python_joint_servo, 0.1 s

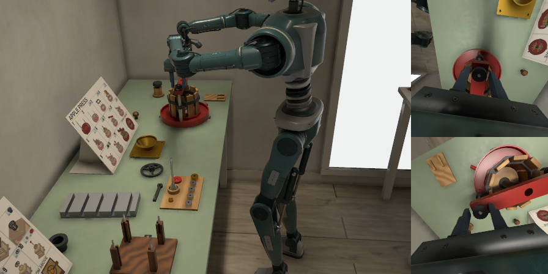R joints 84 17 -91 50 -92 85 -159, 609 -150 224, -1 1 -100, -22 98 1, 42. L joints 79 16 -83 72 -101 90 159, 534 55 226, 0 0 -100, 97 23 0, 42. Torso joints 495. Base. Camera -395 1560 973, 40 -76 -51, -89 -45 -4
right.servo_j([1.473, 0.296, -1.585, 0.880, -1.606, 1.481, -2.774])
right.gripper.move(0.042)
left.servo_j([1.377, 0.271, -1.446, 1.258, -1.771, 1.578, 2.780])
left.gripper.move(0.042)
torso.move(0.495)
base.move(0.000, 0.000, 0.000)

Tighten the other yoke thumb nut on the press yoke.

right.servo_j([1.473, 0.293, -1.587, 0.877, -1.607, 1.483, -2.868])
left.servo_j([1.374, 0.273, -1.441, 1.260, -1.776, 1.580, 2.874])
